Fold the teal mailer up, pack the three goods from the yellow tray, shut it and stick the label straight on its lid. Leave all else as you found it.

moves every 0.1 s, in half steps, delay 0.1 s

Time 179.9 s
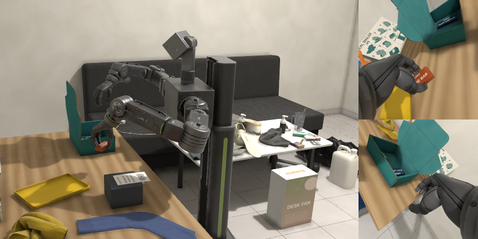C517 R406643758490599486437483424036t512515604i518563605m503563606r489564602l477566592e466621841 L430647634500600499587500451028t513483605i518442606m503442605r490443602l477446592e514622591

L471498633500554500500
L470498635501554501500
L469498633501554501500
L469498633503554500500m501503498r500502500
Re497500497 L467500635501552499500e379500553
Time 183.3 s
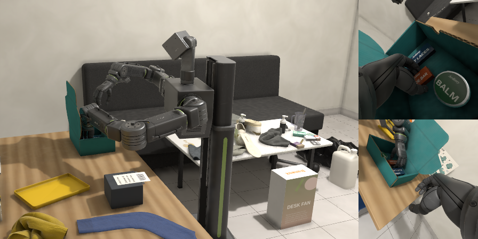C517 R406643758490599486437483424036t512515604i518563605m503563606r489564602l477566592e466621841 L401672693500600500543500410038t513486605i518435606m504436605r489435602l477434592e462632619

L507448501
L513428504
L523414505
L533406503
L546414485
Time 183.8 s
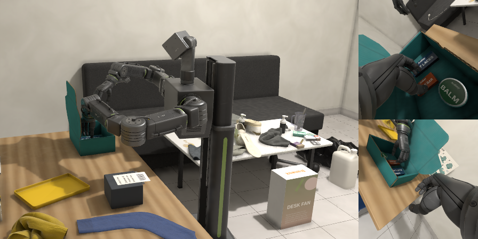C517 R406643758490599486437483424036t512515604i518563605m503563606r489564602l477566592e466621841 L404658694500600500543500410038t513486605i518435606m504436605r489435602l477434592e462626618

L559430456
L567450429
L570462410503496500500
L563474409507490498500e584498428
L550482421515482495500e585502436
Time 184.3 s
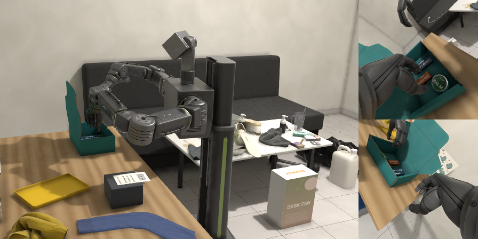C517 R406643758490599486437483424036t512515604i518563605m503563606r489564602l477566592e466621841 L416648682499600501545502411038t513486605i518435606m504436605r489435602l477434592e473623607

L535486435524474495500
L524490446528468493500
L519492452529464494500
L517492454532462494500
L516492455532462494500
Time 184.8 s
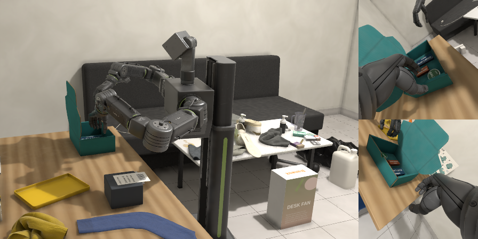C517 R406643758490599486437483424036t512515604i518563605m503563606r489564602l477566592e466621841 L421646671501598519562515423038t513486605i518435606m504436605r489435602l477434592e488625598

L516492455532462494500
L516494455532462494500
L518492457532462494500
L518492457532462494500
L518492457532460494500
